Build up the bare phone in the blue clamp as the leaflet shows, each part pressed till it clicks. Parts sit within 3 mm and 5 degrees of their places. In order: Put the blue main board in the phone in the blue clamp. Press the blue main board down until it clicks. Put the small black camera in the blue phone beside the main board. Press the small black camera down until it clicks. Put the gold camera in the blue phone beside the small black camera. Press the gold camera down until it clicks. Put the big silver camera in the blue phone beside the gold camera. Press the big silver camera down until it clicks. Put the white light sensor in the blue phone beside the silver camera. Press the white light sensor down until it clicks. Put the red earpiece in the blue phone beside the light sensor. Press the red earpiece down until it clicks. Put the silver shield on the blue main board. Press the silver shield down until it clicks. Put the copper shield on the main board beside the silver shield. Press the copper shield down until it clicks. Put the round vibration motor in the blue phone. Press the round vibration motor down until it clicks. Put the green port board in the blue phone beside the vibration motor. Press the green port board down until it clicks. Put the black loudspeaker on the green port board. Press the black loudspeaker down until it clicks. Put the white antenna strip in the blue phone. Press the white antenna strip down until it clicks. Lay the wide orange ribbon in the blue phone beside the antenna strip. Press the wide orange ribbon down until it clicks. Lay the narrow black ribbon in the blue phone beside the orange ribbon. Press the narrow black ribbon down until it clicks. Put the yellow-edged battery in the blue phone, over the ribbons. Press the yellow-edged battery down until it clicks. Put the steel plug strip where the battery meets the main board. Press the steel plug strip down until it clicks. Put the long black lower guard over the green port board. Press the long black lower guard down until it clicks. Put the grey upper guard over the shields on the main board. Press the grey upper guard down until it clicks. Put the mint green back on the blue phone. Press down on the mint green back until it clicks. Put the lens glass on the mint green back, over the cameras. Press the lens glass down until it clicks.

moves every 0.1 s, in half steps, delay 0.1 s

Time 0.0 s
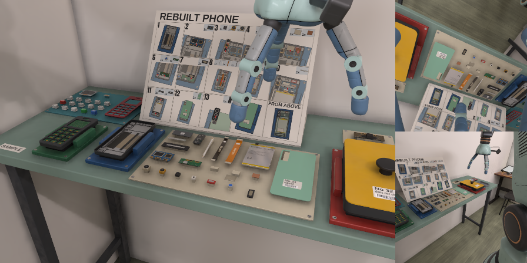C528 R526538347499600500409500541142t500418647i571541647m429541647e449461311

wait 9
R498500501t500501500i499500500m501500500
R489504506500502500500t500512500i490494500m510494500
R477510512500504500500
R464516521500508500500t500510499i491495499m509495499
R455520526500510500500t500507499i491495499m509495499
R446524530500512500500t500506500i490495500m510495500
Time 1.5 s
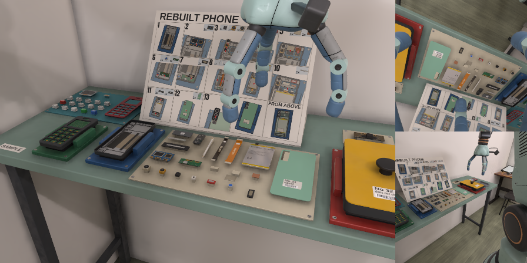C528 R521540349500600500411500545123t500430647i560535647m440535647e446460311

R440526536500512500500t500505500i490494500m510494500
R434528538500514500500t500506500i490494500m510494500
R432528538501514502500t500507500i496497500m504497500
R432528538503514501500t500508500i496497500m504497500
R434528538503514501500t500509500
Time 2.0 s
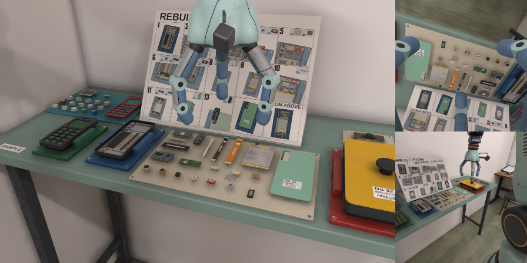C528 R504548359500600499417500555096t500440646i547527647m453527647e439458310

R434528538501514502500t500501501i492496500m508496500
R433530537500514500500t500515499i475486495m525486495
R433530537500514500500t500502500i500501500m500501500
R432528538501512502500t500502499i503502500m497502500
R434528538501512502500t500495500i513507502m487507502
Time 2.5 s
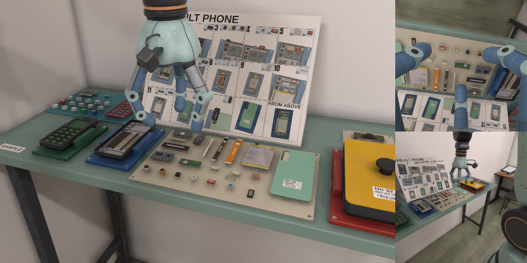C528 R486556369501600499425501566063t500454647i531518645m469518645e434457309

R438526537501514502500
R442524532501512502500
R449522528501510502500
R458520524501508502500
R465516520502508499500
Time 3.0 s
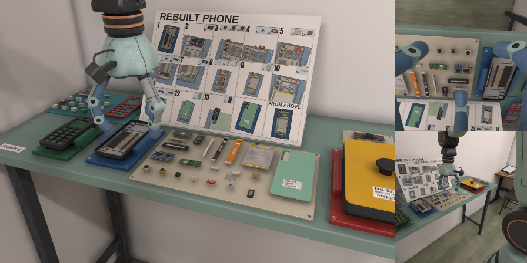C528 R469563378500600499433501574085t500449646i544525647m456525647e434457312

R472512516502506499500
R479508511501504502500
R489504506
R496502502
hold
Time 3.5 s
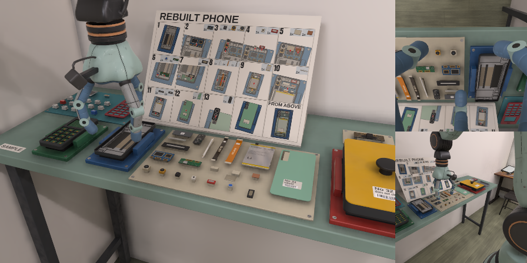C528 R463566382500600500437500577086t500449646i544525647m456525647e434458314

R500500500
R503500501t500506500i495497500m505497500
R506506508498494496500t500512500i490494500m510494500
R512514514495488494500t500512500i490494500m510494500
R518520522494482492500t500512500i489494500m511494500
R523524527493478490500t500512500i489494500m511494500
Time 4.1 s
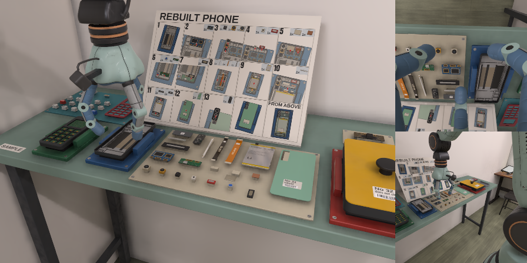C528 R464567384502600498433503574067t500459647i536521647m464521647e435459316

R526526529492476488500t500512500i489494500m511494500
R526526529493476486500t500503500i495497499m505498499
R524526528493476486500t500507498i491495497m509495497
R524526528492476488500t500502499i497498499m503498499
R524526528492478488500t500506499i493496498m507496498
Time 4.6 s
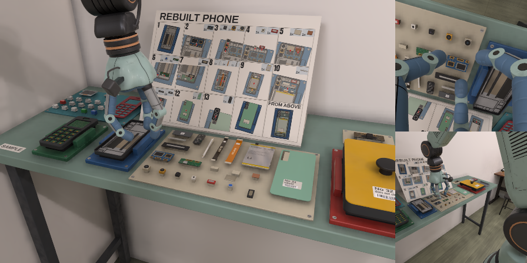C528 R471574391514599492420516557039t500472646i524513646m476514646e438464328

R525526527494478488500t500500501i500500501m500500501
R522524525494478488500t500504499i495497498m505497498
R518522522493480490500t500498501i503502502m497501502
R516516519496484493500
R513512511497490495500
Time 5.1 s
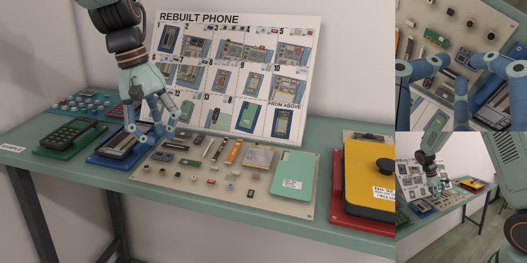C528 R478581398526596489412528538028t500477645i519511645m481511645e440470338

R505506506498494496500
hold
hold
hold
R500512500
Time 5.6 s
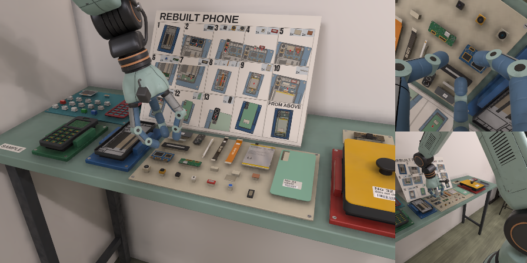C528 R479582400529595489411531533035t500474647i522513647m478512647e441472340

R500524500
R500532500
R500532500
R500528500
R500520500
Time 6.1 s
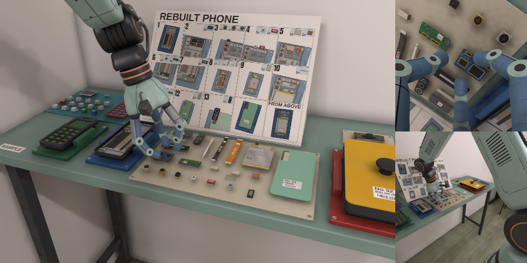C528 R479590400529595489411531533035t500474647i522513647m478512647e442474342

R500510500
R500504500
hold
hold
Rt500505500i495497500m505498500
hold
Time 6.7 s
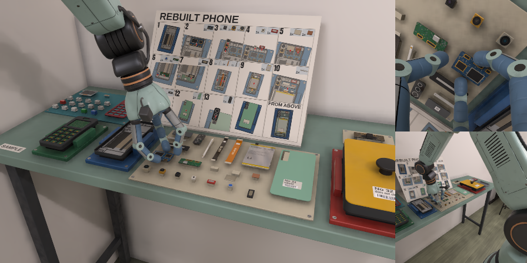C528 R479592400529595489411531533035t500475647i522513647m478512647e442475344

Rt500505500
Rt500502499i496498498m504498498
Rt500501500i499500499m501499499
hold
hold
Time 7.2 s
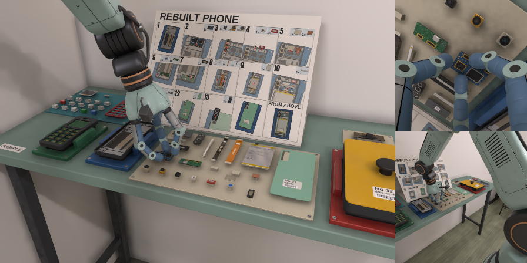C528 R479592400529595489411531533024t500480646i517510646m483510646e442475344

R498486501
R496472505
R489462522
R476462541500502500500i499500501m501500501
R462476562
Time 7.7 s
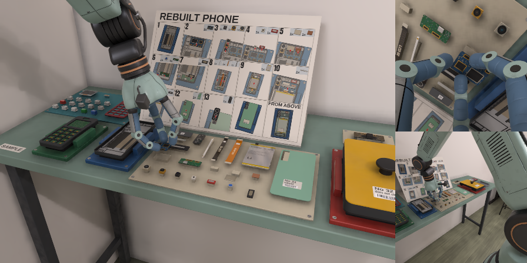C528 R478585404529595489411531533024t500480647i517510646m483510646e441474342

R457492574
R457500574m500501500
R460504566502502499500
R467512553
R476518541i500499499
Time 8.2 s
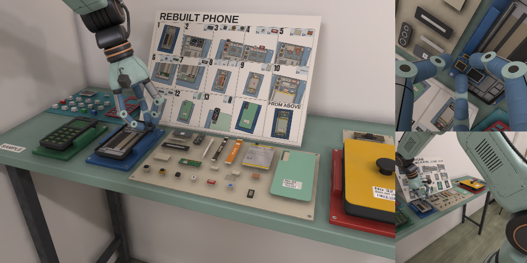C528 R466584422529595489412531534024t500480647i517510647m483510647e437482352

R487520523m501500499
R496520509
R500514500m501499499
hold
Ri499501500
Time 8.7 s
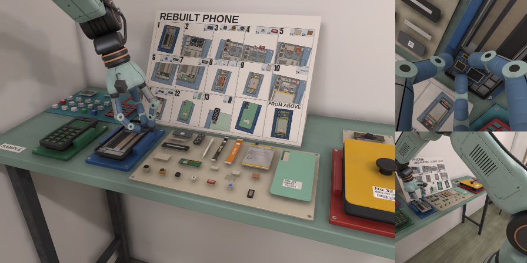C528 R464588426529595489412531535024t500480647i517509646m483510646e436487357

hold
hold
R502502499500502500500
R502500499500504500500i499502500
R502500499500504500500
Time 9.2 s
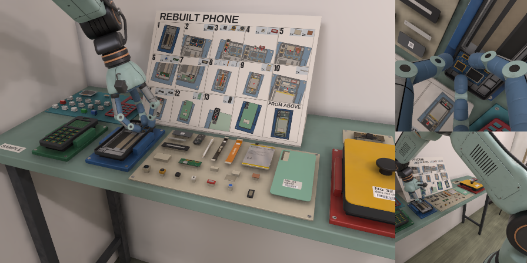C528 R464588426529595489412531536024t500480647i517509646m483510646e436487357

hold
Rm501500500
hold
Rt500495500i504504500m496503500
R500502500i505504500
Ri506504501m495503500
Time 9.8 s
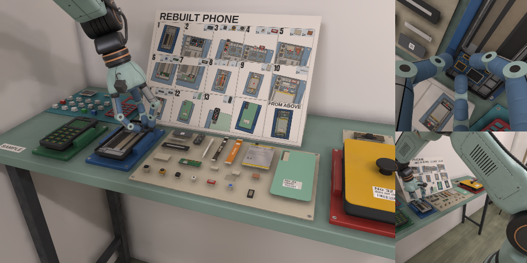C528 R464588426529595489412531537025t500479647i517511646m482510646e436487357

Ri506504501m495503501
Ri506503502m495503501
Ri507503502m495503501
R500500500501502502500
R500494500505510506500i507503502m495503502
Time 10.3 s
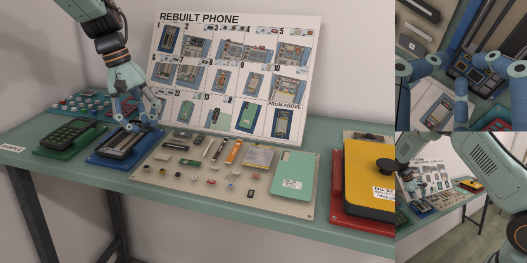C528 R464588426529595489412531537033t500475647i521513646m479512645e436487357

R502488499512518510500i503502501
R502484499517522511500i499499500
R503482501517522511500i497498500m502499500
R502480504517522511500m503498499
R500482504518522513500i498499499
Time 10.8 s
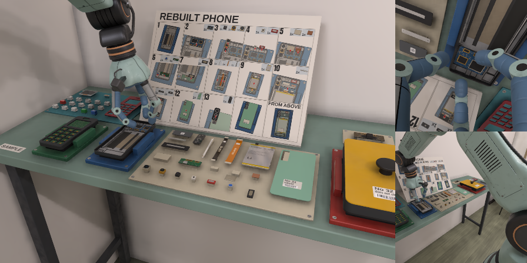C528 R464584426518598497418517555037t500475647i524514647m476514647e438483353

R497486508518522513500
R497492511515522512500
R496496513515520512500
R495498512514518511500
R497500506510512506500
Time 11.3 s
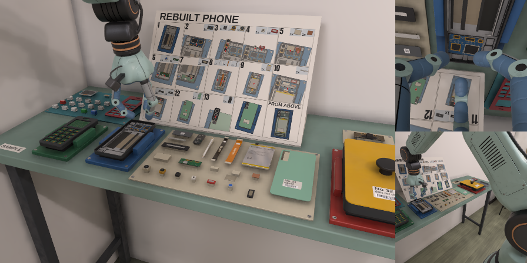C528 R463582429507599510430498572035t500475647i522513646m478513646e440479349

R499500503
hold
hold
Rt500504500i497498500m504498500
R500504500
R500510500i497498500m504498500
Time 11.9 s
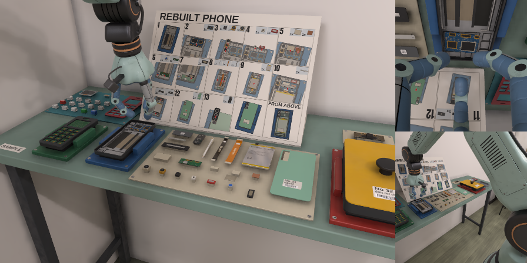C528 R463582430506599513433495574031t500477647i521512646m480512646e440478348

R500512500t500502499i498499499m503498499
R500512500t500506498i493496497m507496497
R499512498t500502499i499499499m502499499
R499512498t500504499i495497499m505497498
R500510500t500497501i502501502m497502502
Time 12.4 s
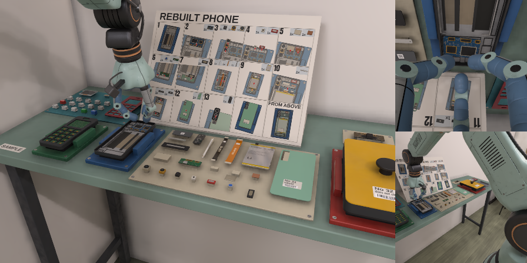C528 R462585430506599513433495574019t500482645i516509644m485509645e441479349

R500510500
R500512500m496502502
R500512500
R500510500
R500506500500494500500
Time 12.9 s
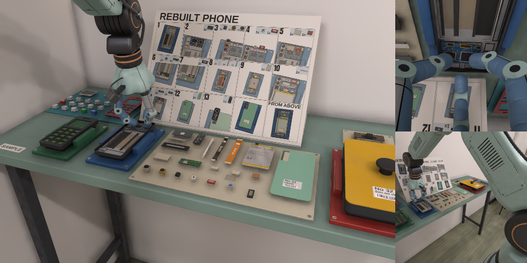C528 R462588430506599513433495574024t500480646i517510646m483510647e441480350

R500504500500488500500
R500504500500486500500
R498504501500486500500t500499501i502500501
R498508501500490500500
R501512502
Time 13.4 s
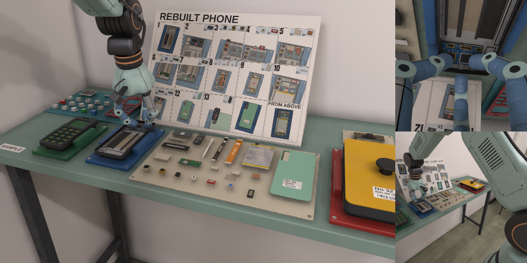C528 R462588430505599513426495567024t500480646i516510646m483510647e441480350

R501516502i504500502
R501520502
R501524502
R501530502i505500502
R499534503t500498502
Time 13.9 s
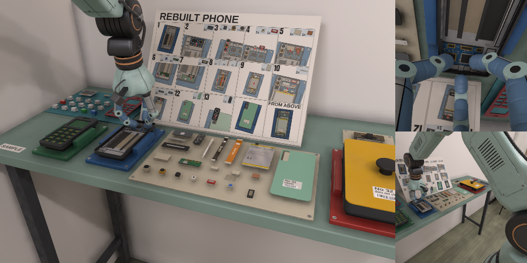C528 R462588430505599513425495566023t500481646i516511645m483510647e441481350

R499538503t500497502i505499503
R502502504m501500500
R500502504t500501500i499497500m505497498
Rt500507497i492494496m510494495
R499506498t500510495i488494494m511493494
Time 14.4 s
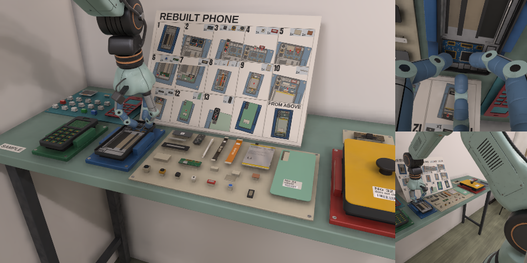C528 R462588430505599513425495566022t500480646i517509646m485509646e441481350

Rt500507497m511494495
Ri496498498
R498500496t500491504i510506505m496503502
R497486495m494503502
R498470496m494503502
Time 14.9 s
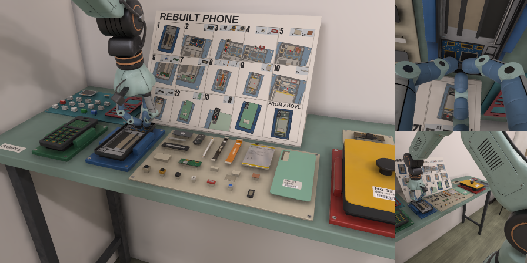C528 R462588430505599513425495566015t500484645i512507644m485509646e441481350

R500474500m497502501
Rm499500500
Rm501500499
R500500500
R500498500m501500500
R502490495498500501500
